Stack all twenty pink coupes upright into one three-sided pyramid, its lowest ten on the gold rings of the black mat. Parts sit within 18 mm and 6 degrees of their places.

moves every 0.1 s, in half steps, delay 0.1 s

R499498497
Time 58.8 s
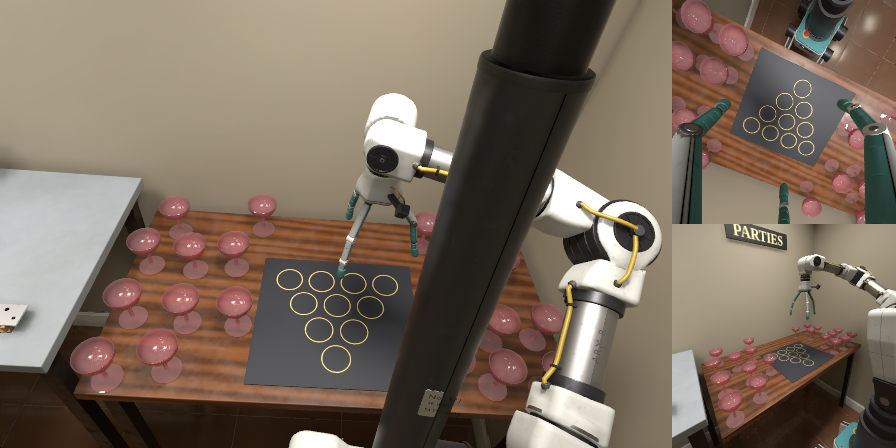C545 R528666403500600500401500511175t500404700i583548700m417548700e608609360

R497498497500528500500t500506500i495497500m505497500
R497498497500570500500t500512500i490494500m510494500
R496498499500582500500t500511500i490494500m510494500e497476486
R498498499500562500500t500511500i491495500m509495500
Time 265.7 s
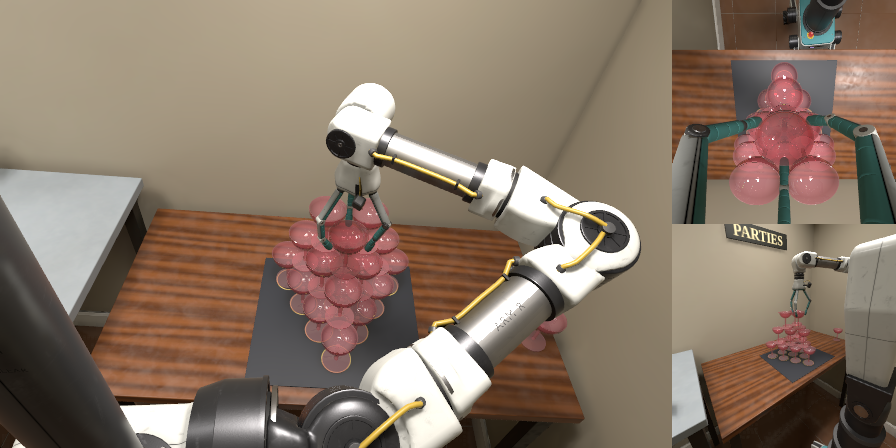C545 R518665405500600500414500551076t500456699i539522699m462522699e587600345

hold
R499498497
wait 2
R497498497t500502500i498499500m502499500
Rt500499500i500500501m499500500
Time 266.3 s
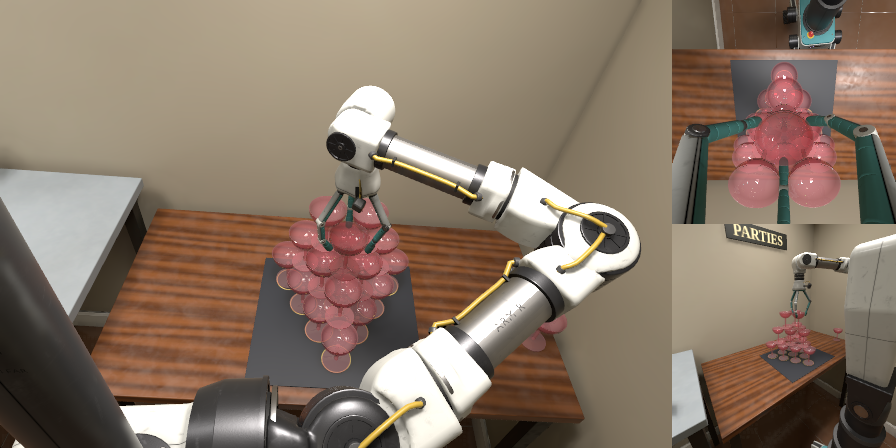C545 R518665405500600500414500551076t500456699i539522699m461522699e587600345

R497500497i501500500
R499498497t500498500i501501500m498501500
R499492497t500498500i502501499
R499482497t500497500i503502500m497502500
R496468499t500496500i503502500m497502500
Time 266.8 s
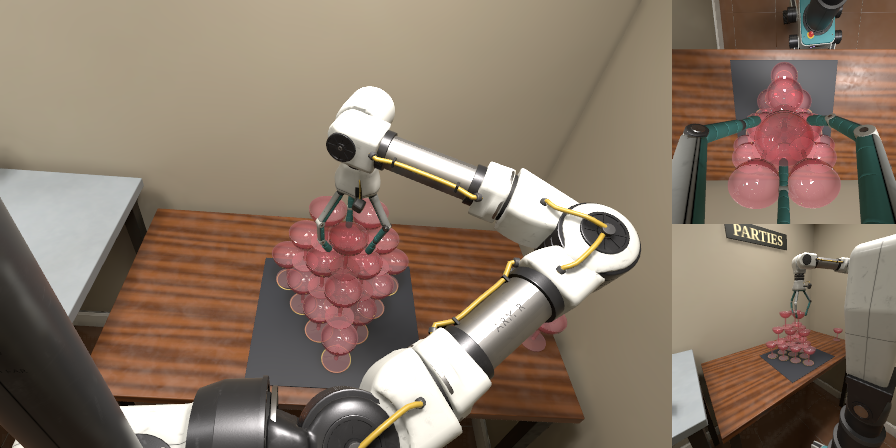C545 R518664405500600500414500551082t500452699i541523699m459523700e587600345

R499452497
R508422496m499501500
R525396496e502470482
R557398495e514478467
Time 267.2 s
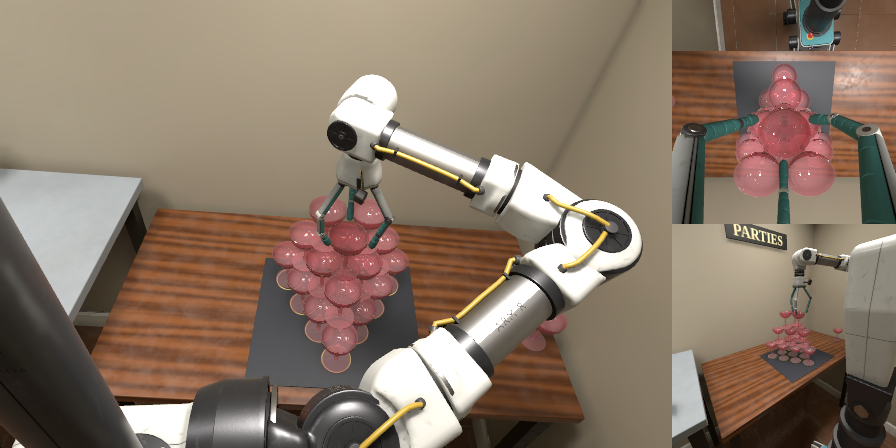C545 R519654405500600500414500551087t500450699i543525699m457525700e586597344

R588418491
R616458491
R631492490
R636520489
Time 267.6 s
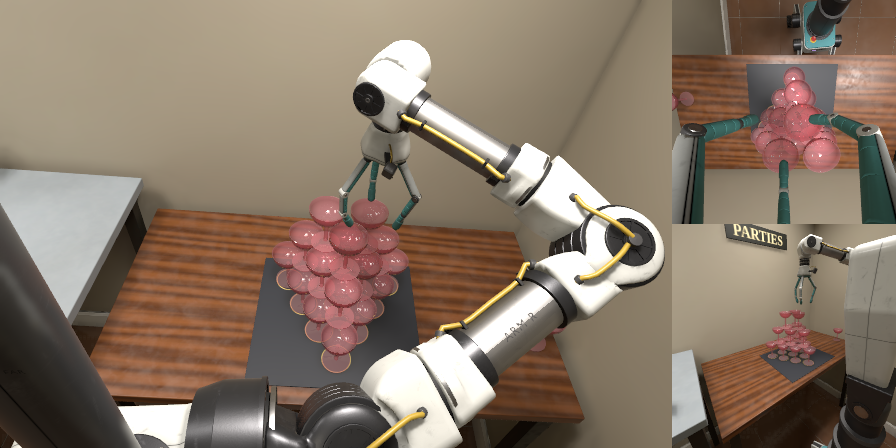C545 R533645405499600500414499551087t500450699i543525699m457525700e592598336

R635538491
R631550490
R629558491e536550436
R625564490
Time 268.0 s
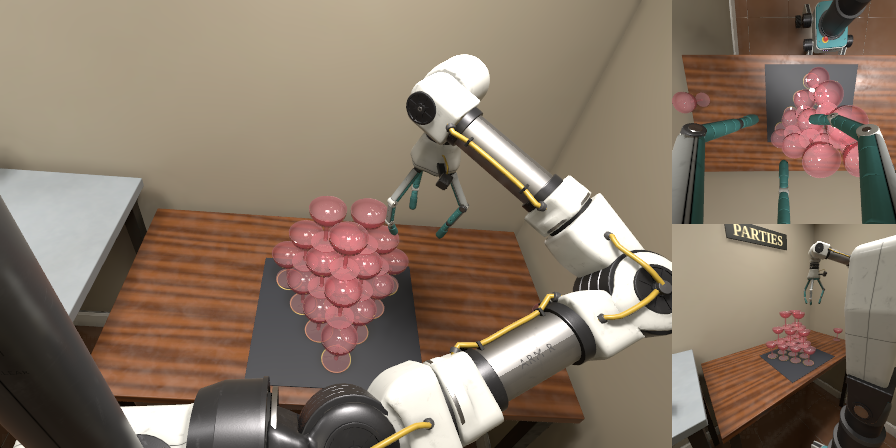C545 R557652404499600500414499551087t500450699i543525699m457525700e599607326

R623568489
R620570490
R622574491
R620574492
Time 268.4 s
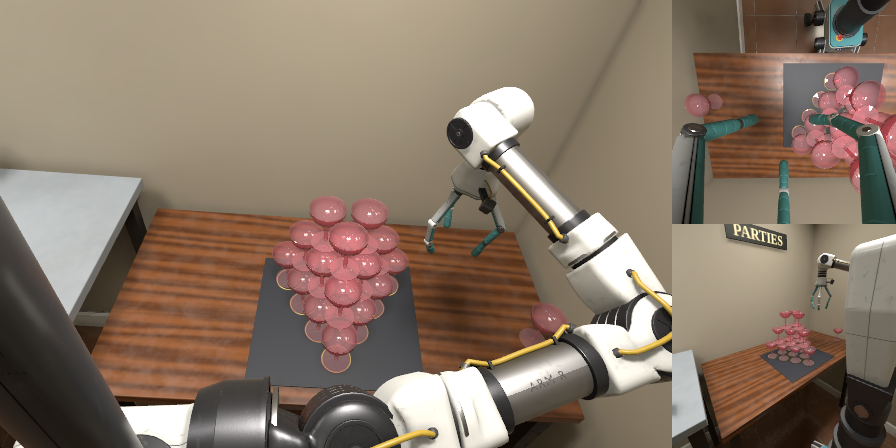C545 R575662403499600500414499551087t500450699i543525699m457525700e603614317

R620576490
R619576490
R616578491
R616580491
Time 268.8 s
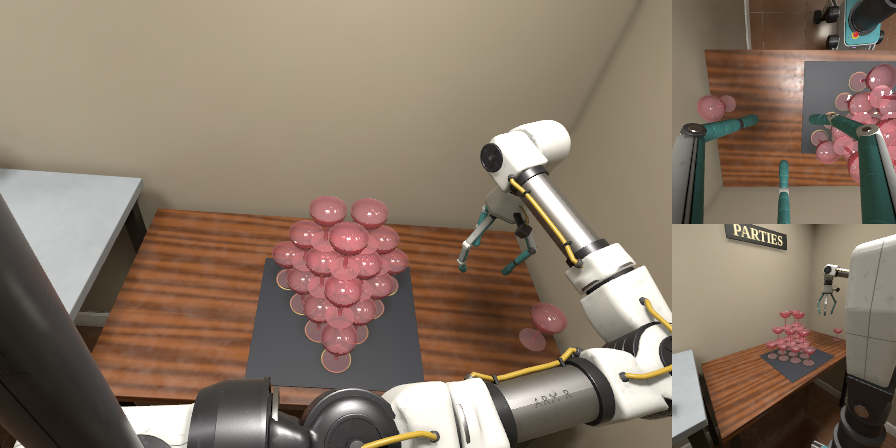C545 R597677402499600500414499551087t500450699i543525699m457525700e605619311

R616580491
R616580491
R616580491
R616580491
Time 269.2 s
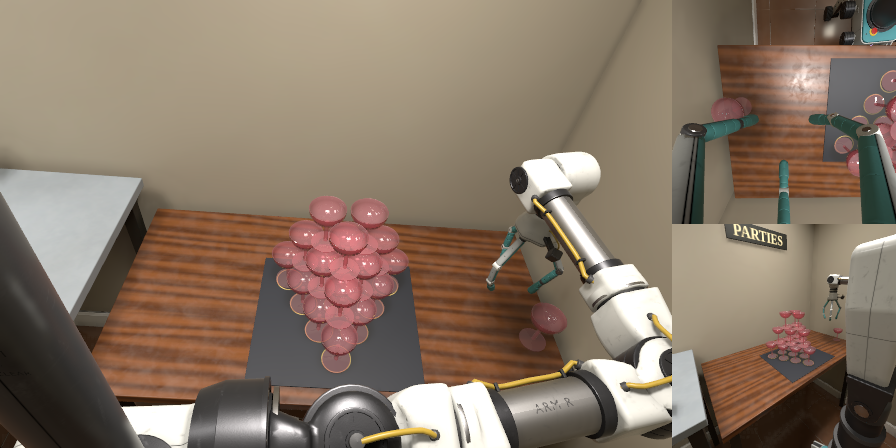C545 R614688401499600500414499551087t500450699i543525699m457525700e605622309

R616578491
R616574491
R610568491
R594556491
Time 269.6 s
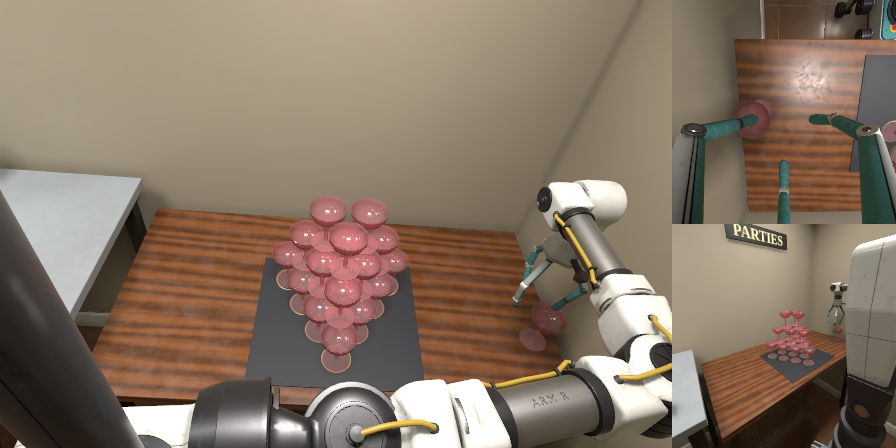C545 R633702400499600500414499551087t500450699i543525699m457525700e604622313

R572540494
R546522495
R525510496
R510502495
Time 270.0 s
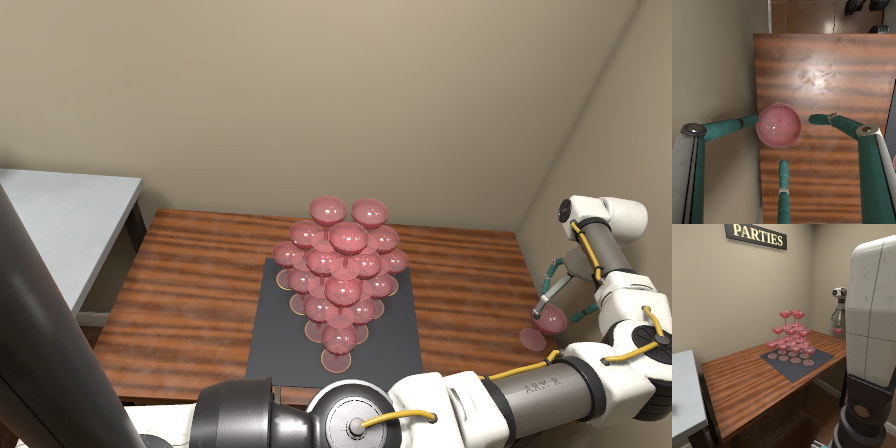C545 R645708400499600500414499551087t500450699i543525699m457525700e603623317

hold
hold
hold
hold
hold
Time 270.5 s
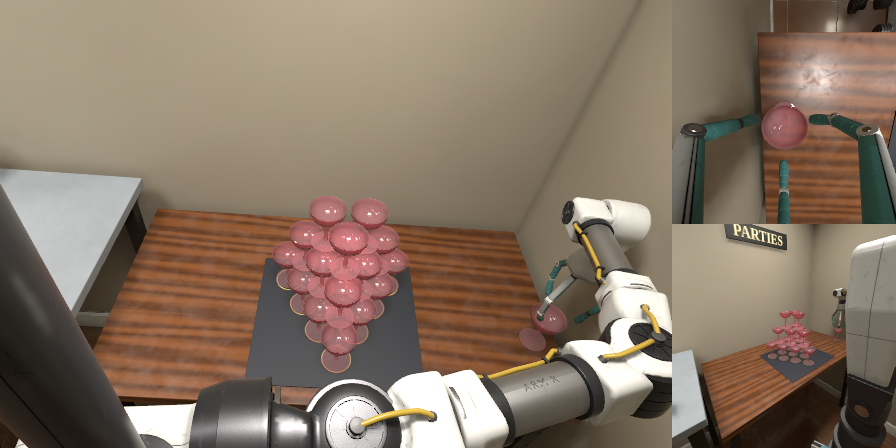C545 R646709400500600500414500551087t500450699i543525699m457525700e603623317

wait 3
R495516496
R492536497
R494550498
R495550496
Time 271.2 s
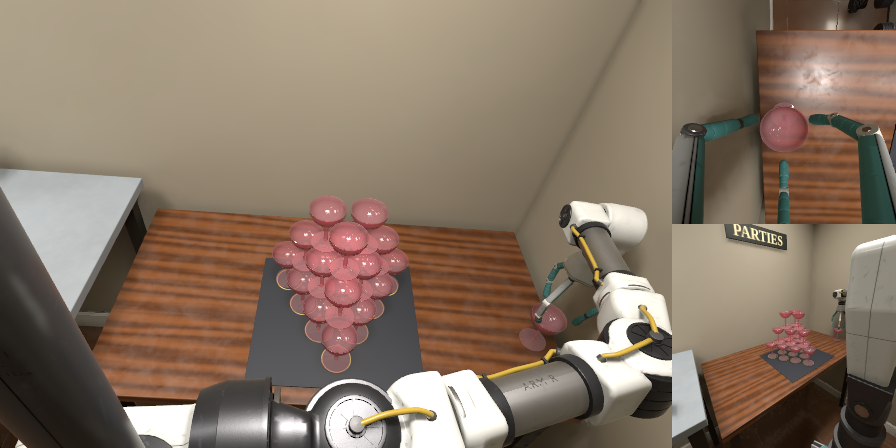C545 R645715400500600500414500551087t500450699i543525699m457525700e603624318

R497538497
R497526497
R497512497
hold
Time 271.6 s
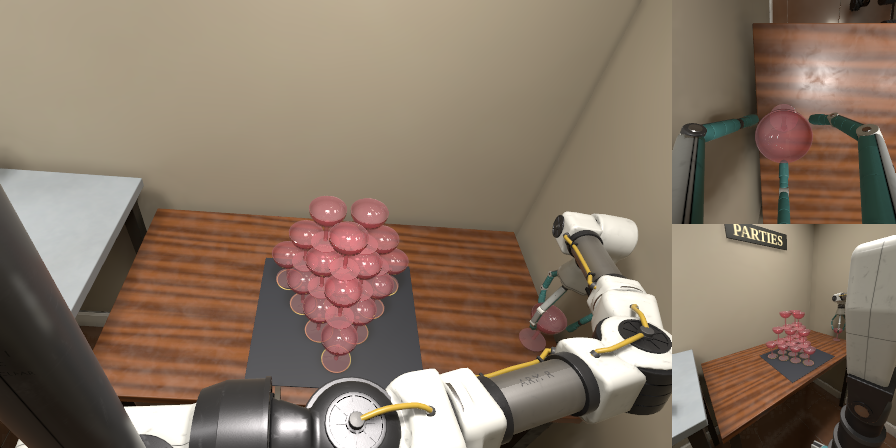C545 R645719400500600500414500551087t500450699i543525699m457525700e603625319

hold
hold
Rt500503500i497499500m503499500
Rt500505500i496498500m505498500
Rt500505500i496498500
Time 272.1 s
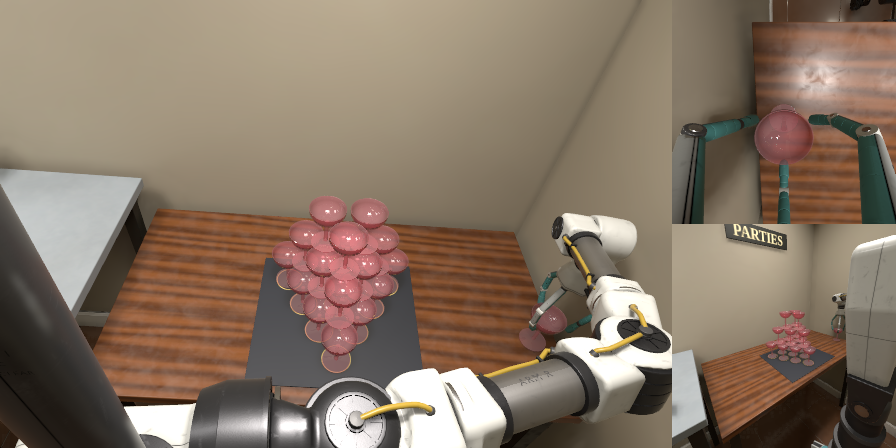C545 R645720400500600500414500551080t500454699i540523699m460523700e603625319

Rt500505500i496497500m504497500
Rt500503500i496498500m504498500
Rt500504500i494497500m505497500
R495494496t500505499i494496499m506497499
R488474498
R478450501t500504500m505497499
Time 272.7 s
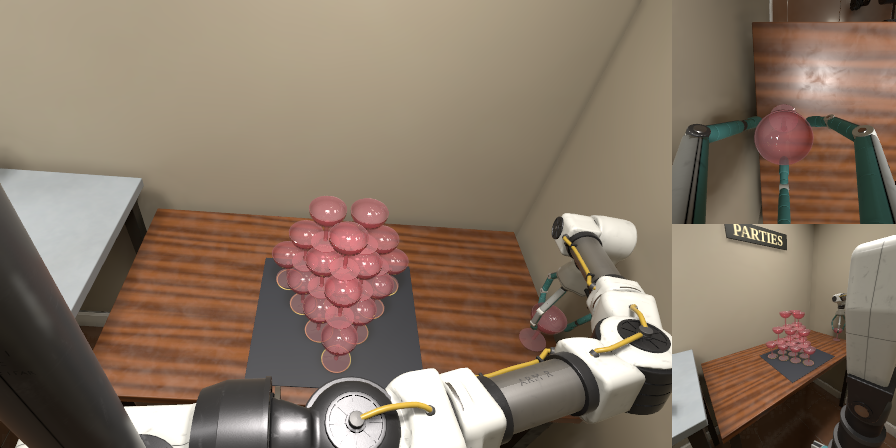C545 R645720400500600500414500551074t500456699i538522699m463522700e603625318

R461418503
R440394506
R425380507
R416376510
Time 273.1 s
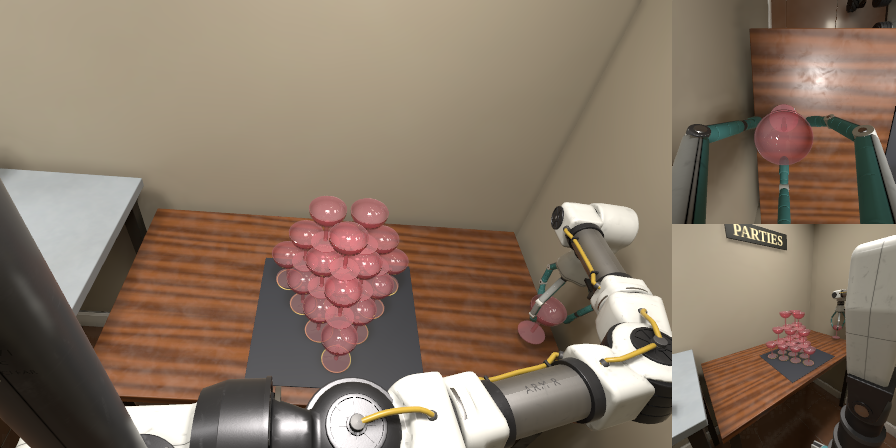C545 R639707401500600500414500551074t500456699i538522699m463522699e604623313

R411378511
R407380511
R405384510
R400386511
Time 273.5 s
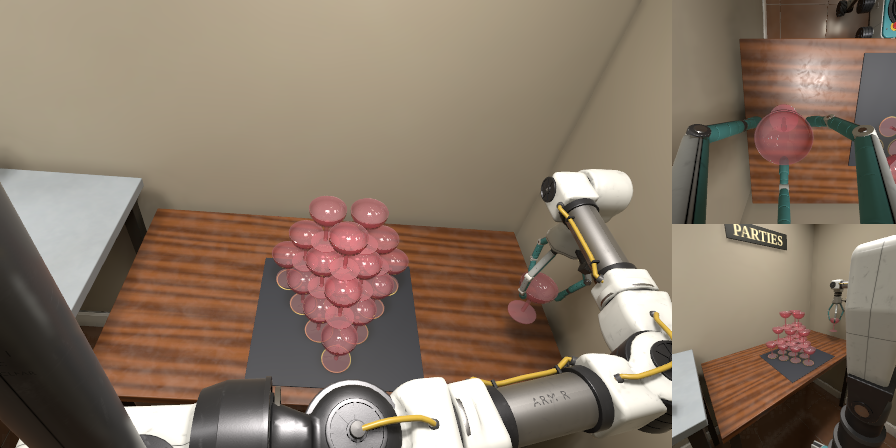C545 R625688403500600501414500551074t500456699i538522699m463522699e605621312

R398390512
R395392513
R393396515e490474535
R389398513e486470538
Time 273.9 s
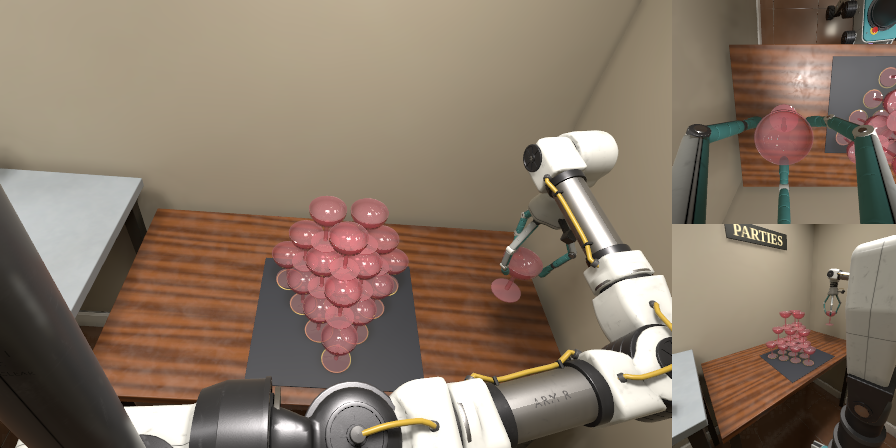C545 R609671405500600500414500551074t500456699i538522699m463522699e604618315

R386402514e486466540
R385406514
R382410515
R378414515
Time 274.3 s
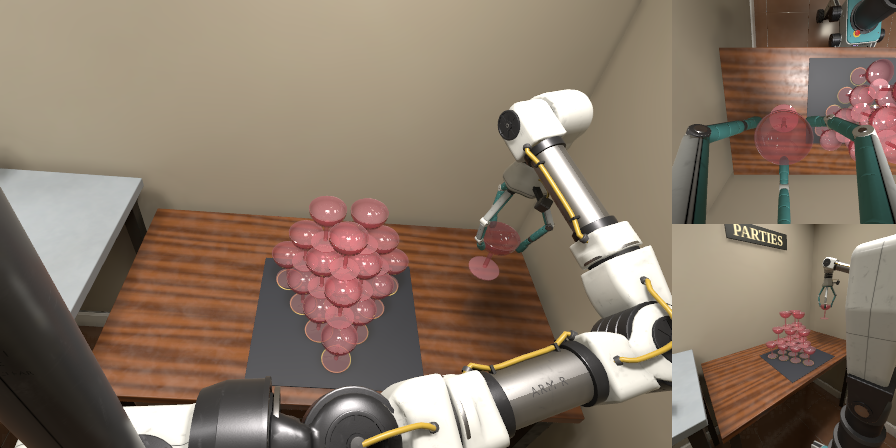C545 R591656408500600500414500551074t500456699i538522699m463522699e601613322

R374418514
R371422515
R369428516e466456558
R369434516e461452560
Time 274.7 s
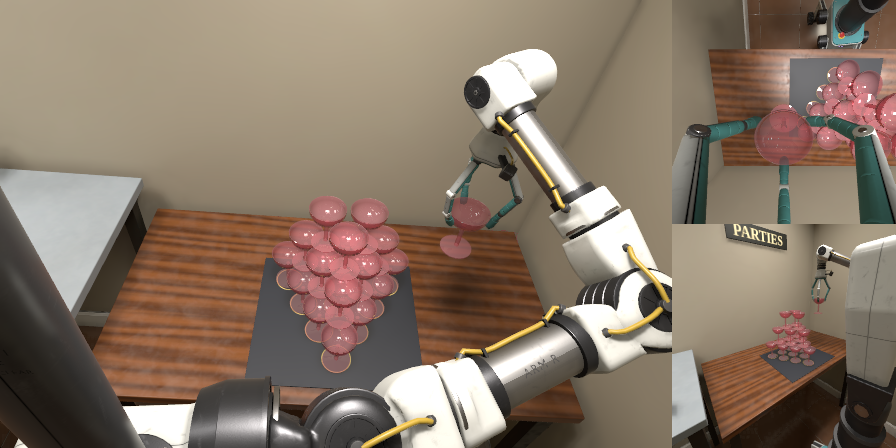C545 R571644411500600500414500551074t500456699i538522699m463522699e596606331

R364442517e458446557
R362448518e453436553
R357454519e449428547
R358462517500500500500e441428551
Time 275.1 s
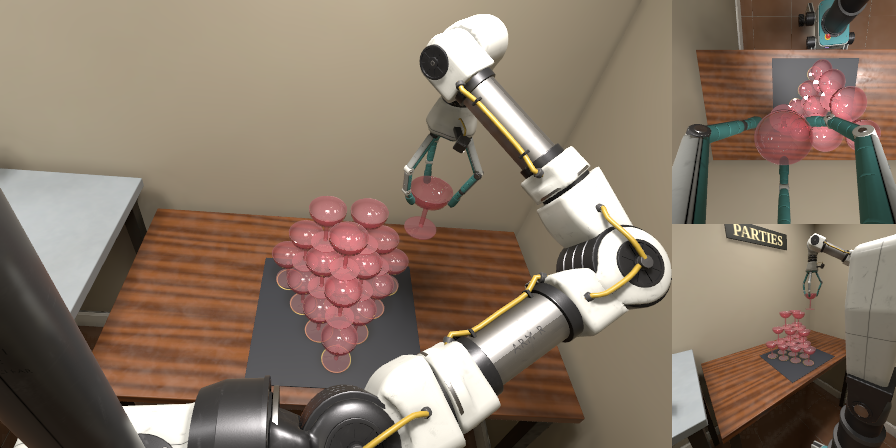C545 R547634414500600500414500551074t500456699i538522699m463522699e589596340

R360470518e441444551
R364478517e441456553
R385488514e450470546
R409492510e460480534
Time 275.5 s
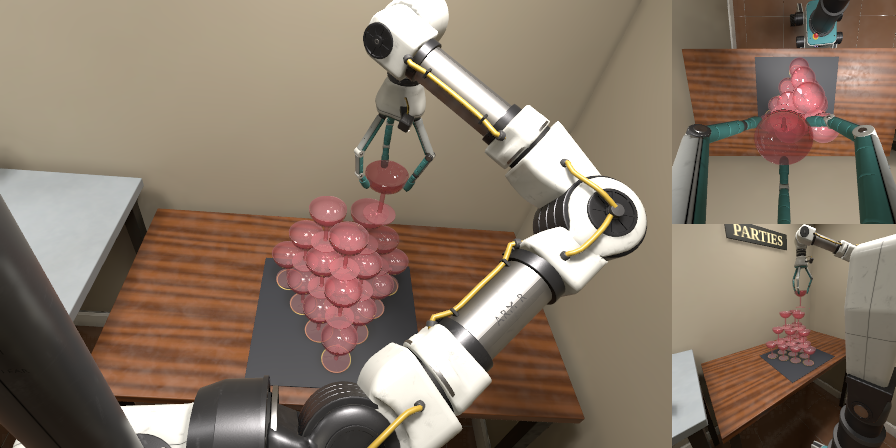C545 R528631417501600500414501551074t500456699i538522699m463522699e579587349

R441496504
R466498500m504496499
R483496500
hold
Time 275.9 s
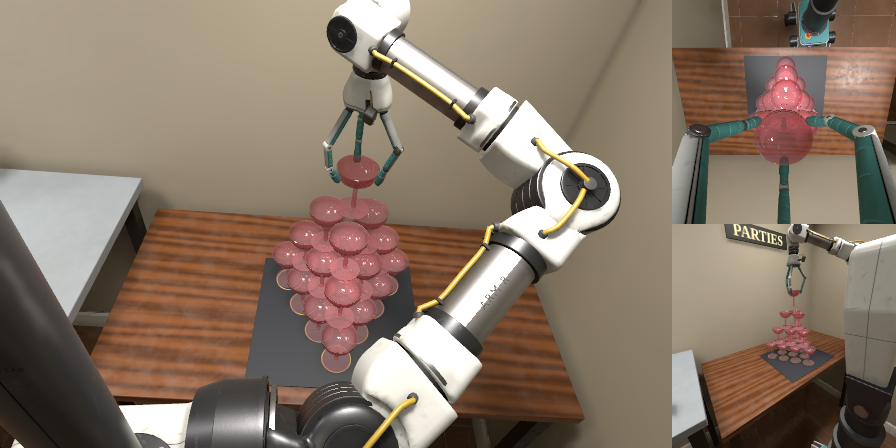C545 R518630418500600500414500551074t500456699i537522699m462521699e575585352

hold
hold
hold
R499512497
R499524497
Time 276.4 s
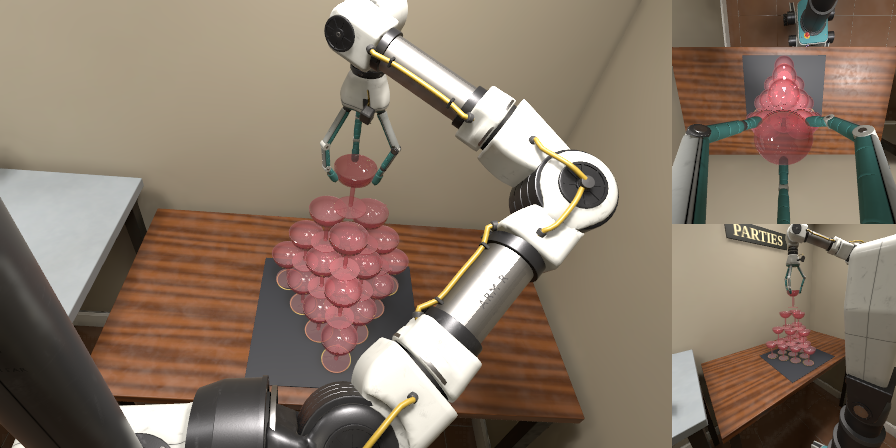C545 R518631419500600500414500551074t500456699i537522699m462521699e575585352

R499532497
R497532497
R497522497
R497514497i496497500m505498500
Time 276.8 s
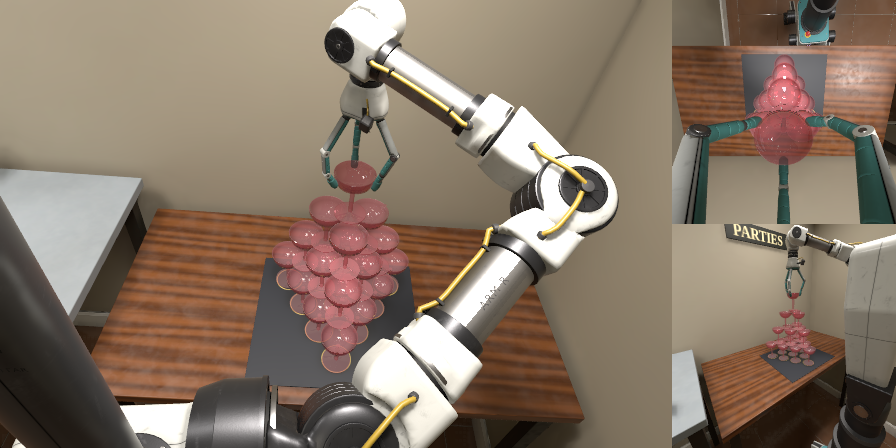C545 R518636419500600500414500551074t500456699i537522699m462521699e576588352

hold
hold
hold
hold
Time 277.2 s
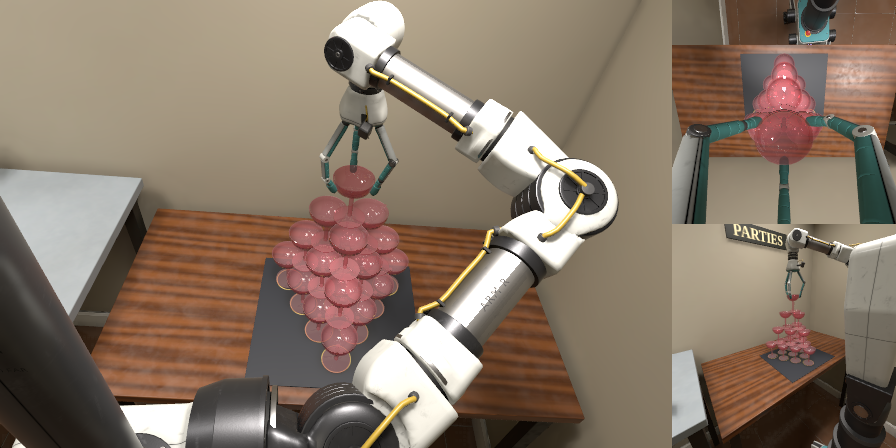C545 R518637419500600500414500551074t500456699i538522700m463522700e576588352

R497498497i496497499m503497499
R497500497t500501500i499499500m501499500
Rt500499500i501500500m499500500
Rt500499500i501501500m499501500
R497490497t500498500i502501500m498501500
R497482497t500497500i502501500m498502500
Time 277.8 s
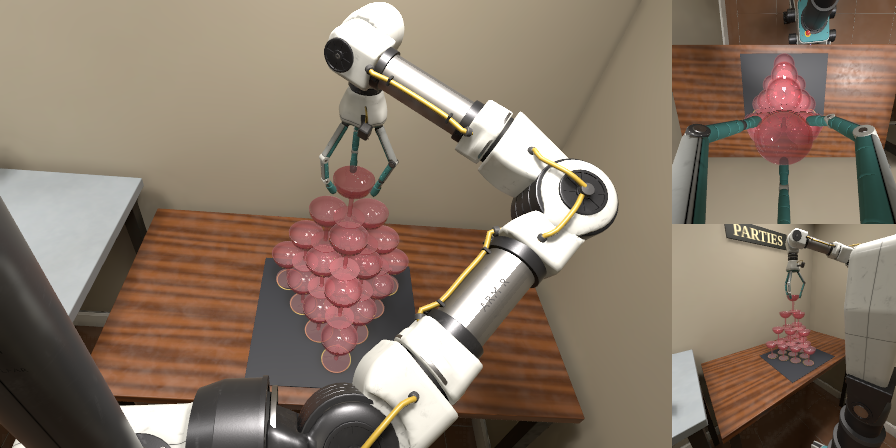C545 R518637419500600500414500551078t500455700i539523700m461522700e576588352

R499470497t500495500i505503500m495503500
R498456495i504502500
R494428487e488466493
R488406474e483442481
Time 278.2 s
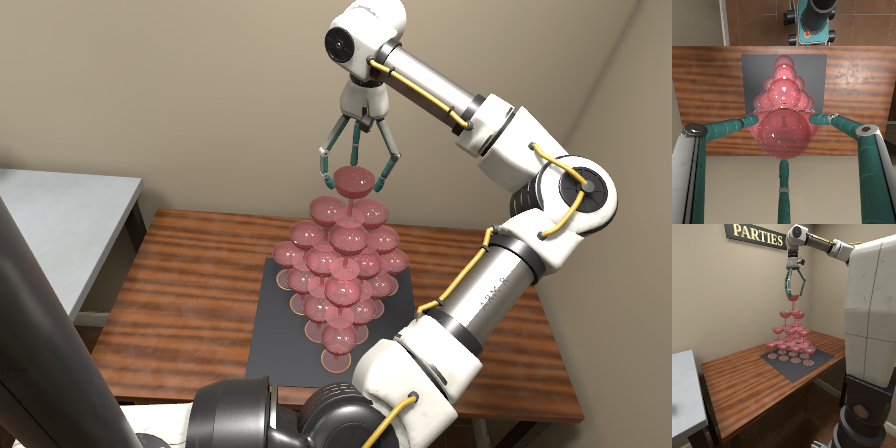C545 R518631418500600500414500551088t500450700i543525700m457525700e575586352

R475412444e493440468
R462438412e508458460
R453472388e522480457
R450498378e530494458
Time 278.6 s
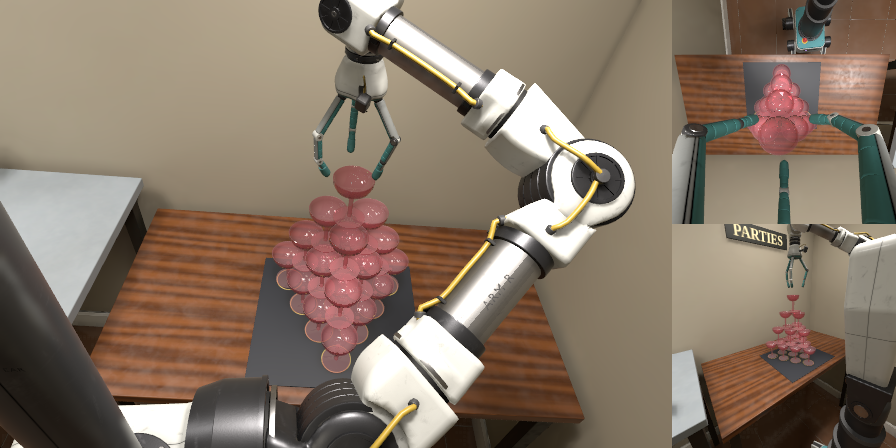C545 R512620405500600501414500551088t500450700i544525700m456525700e575578347

R452514381e529498461
R453520388
R461520407
R469516432
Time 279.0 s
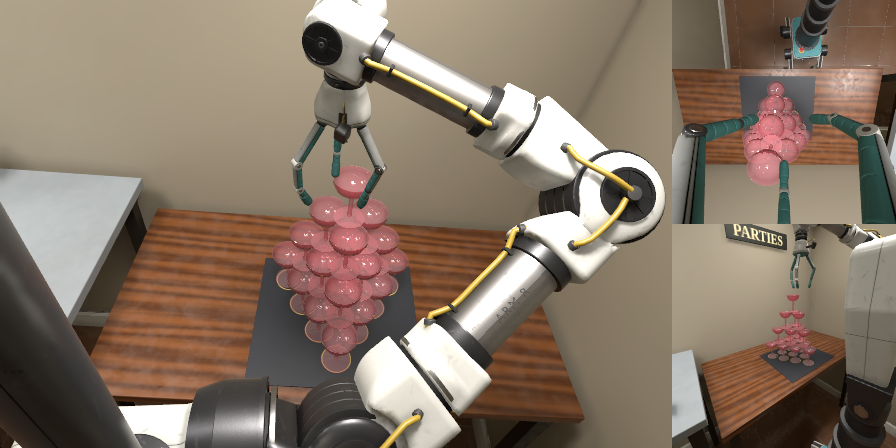C545 R506623389501600501414500551088t500450700i544525700m456525700e579577341

R481510457
R488504474
hold
hold
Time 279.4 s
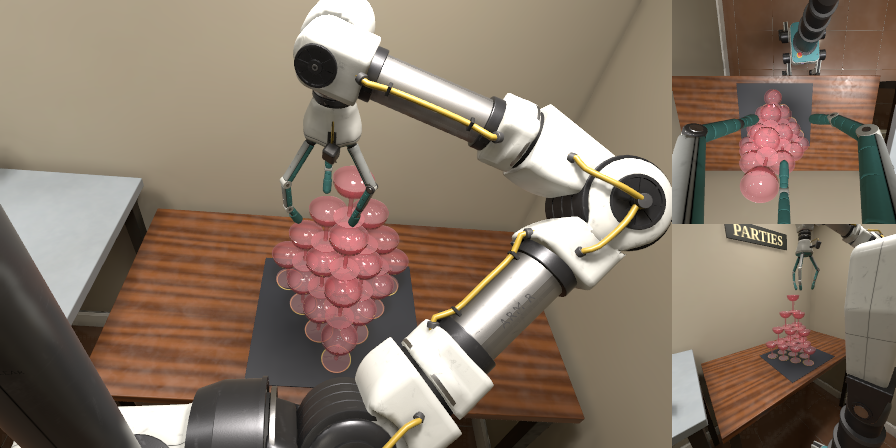C545 R504625384500600500414500551088t500450700i544525700m456525700e579577340

hold
R497498497
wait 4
R499500497
hold
hold
hold
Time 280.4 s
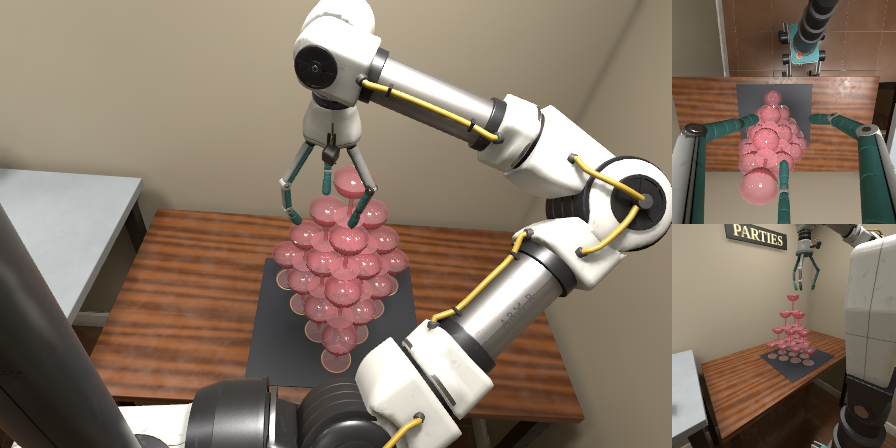C545 R504625384500600500414500551088t500450700i544525700m456525700e580577340

hold
hold
hold
hold
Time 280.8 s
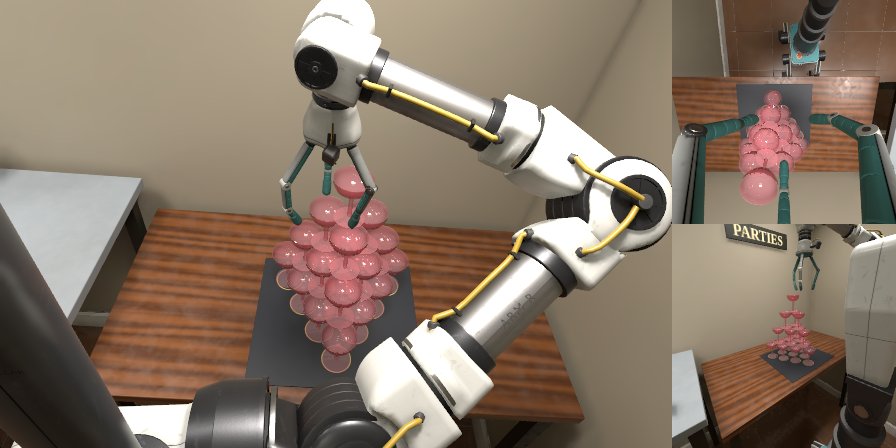C545 R504625384500600500414500551088t500450700i544525700m456525700e580577340

hold
hold
hold
hold
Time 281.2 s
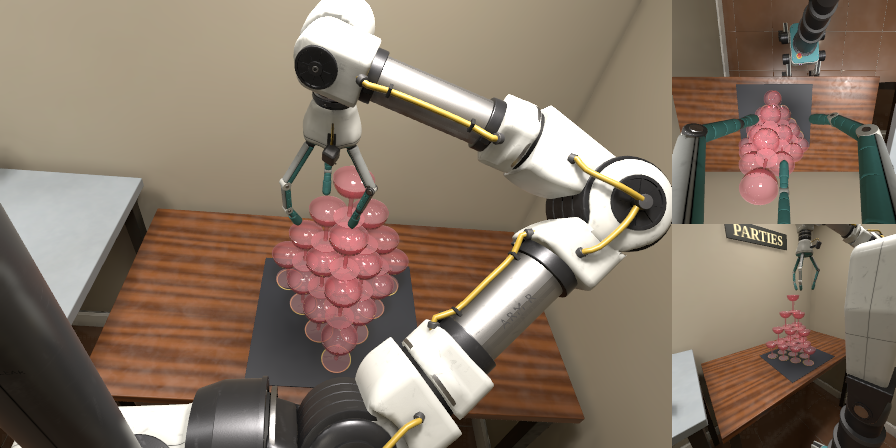C545 R504625384500600500414500551088t500450700i544525700m456525700e580577340

done
